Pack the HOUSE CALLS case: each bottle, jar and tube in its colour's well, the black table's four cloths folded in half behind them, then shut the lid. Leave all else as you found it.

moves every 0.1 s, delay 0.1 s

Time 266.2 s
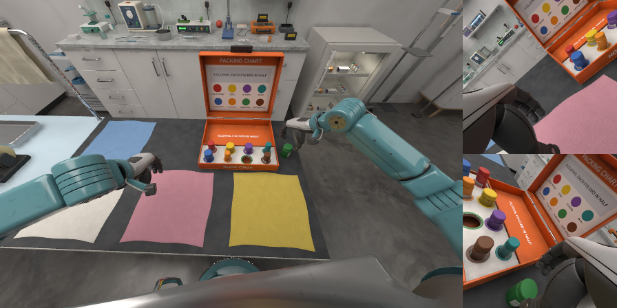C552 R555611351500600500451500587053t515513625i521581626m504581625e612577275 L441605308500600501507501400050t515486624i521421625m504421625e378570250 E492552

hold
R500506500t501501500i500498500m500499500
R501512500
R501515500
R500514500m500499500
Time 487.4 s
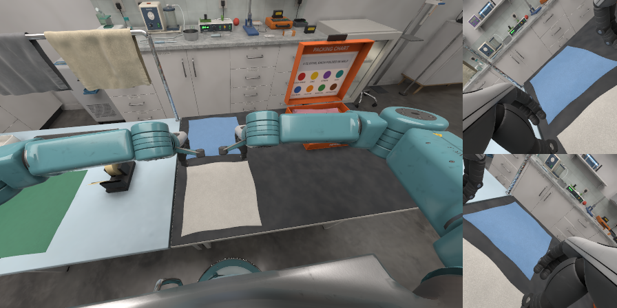C552 R508604333500600501486499599036t515521625i521572625m504572625e585556307 L461604326500600501515501401037t515479624i521427625m504427625e395554279 E492552

R505510465 L505510465
R504512468 L505512468
R504514472 L504515471e502510498
R503517478 L504517478
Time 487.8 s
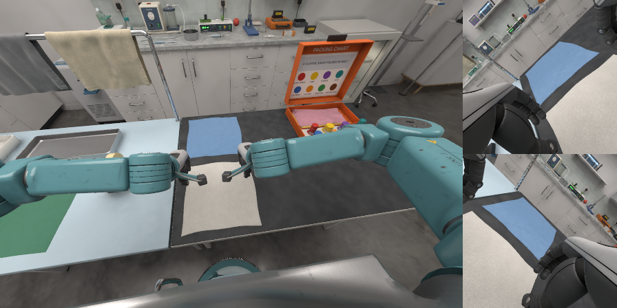C552 R511609319500600501486499599036t515521625i521572625m504572625e587560305 L463609312500600501515501401037t515479624i521427625m504427625e394559277 E492552

R502517484 L503517485
R501514490 L501513491
R501509495 L500509494
hold
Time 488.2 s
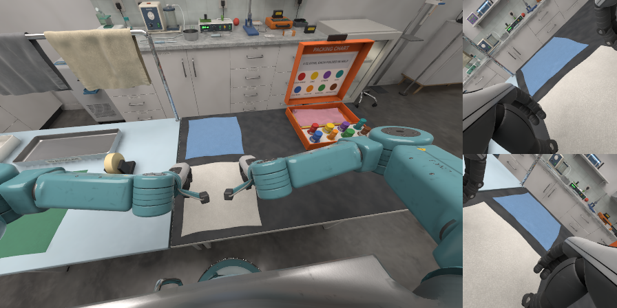C552 R512615313500600500486500599036t515521625i521572625m504572625e587564303 L464615306500600501515500401037t515479624i521427625m504427625e395563276 E492552

R500501500
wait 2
R502507499 L502507501
R503514499 L504514502
R503517500499499501500e505503496 L504517501
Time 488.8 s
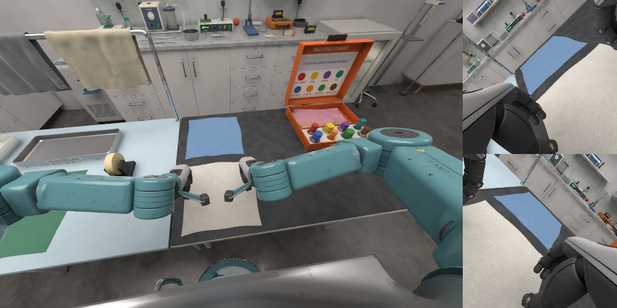C552 R512617312500600500486500599036t515521625i521572625m504572625e587566303 L465617306500600500515500401037t515479624i521427625m504427625e395564276 E492552

R502516500 L503516501500501501500
R502516500 L501516500
R501515500 L500515500500500500500
R500509500 L500510499
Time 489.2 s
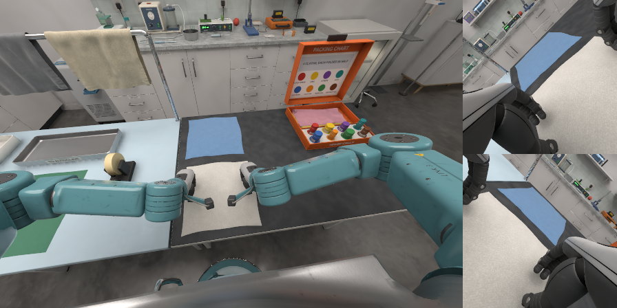C552 R513624312500600499485501599036t515521625i521572625m504572625e589568301 L466624306499600500514500401037t515479624i521427625m504427625e397568275 E492552

hold
hold
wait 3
R501501500
hold
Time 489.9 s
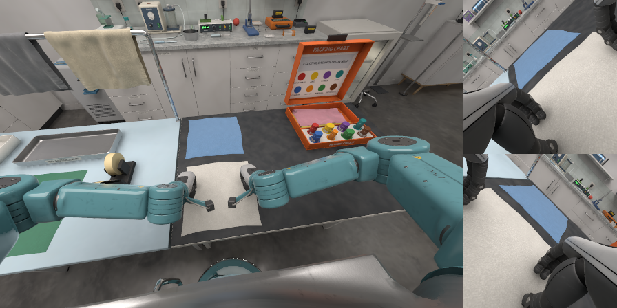C552 R513626312499600499485501599036t515521625i521572625m504572625e589569300 L466626306500600500514500401037t515479624i521427625m504427625e397569275 E492552

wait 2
L500501501
R500502500 L500503501
R500504500 L500504500
R500505500 L500505499
